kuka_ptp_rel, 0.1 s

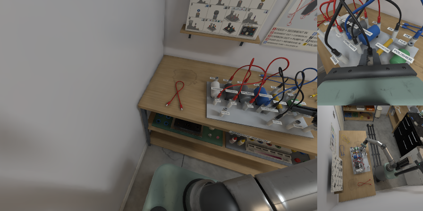R joints 59 59 14 60 48 83 -117, 578 -382 899, 55 69 -48, 78 -62 0, 13. Torso joints 420. Base. Camera 1 174 1422, 56 19 -80, 32 -95 0

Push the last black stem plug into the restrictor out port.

PTP_REL {A1 0.02, A2 0.09, A3 0.01, A4 0.10, A5 -0.01, A6 -0.11, A7 -0.16}
GRIP(0.0)
